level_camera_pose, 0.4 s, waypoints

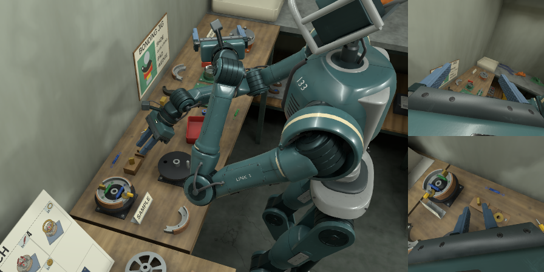R -197 973 945, -64 72 -28, -40 0 92, 28. L 39 590 1015, -10 7 99, 99 -2 10, 110. Base. Camera 1888, 0 70 72, 100 0 0
R451743486436572472460500592028 L510647504490507599599498510110 B500500500

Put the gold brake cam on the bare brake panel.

R441752484434572479470500595029 B499500500
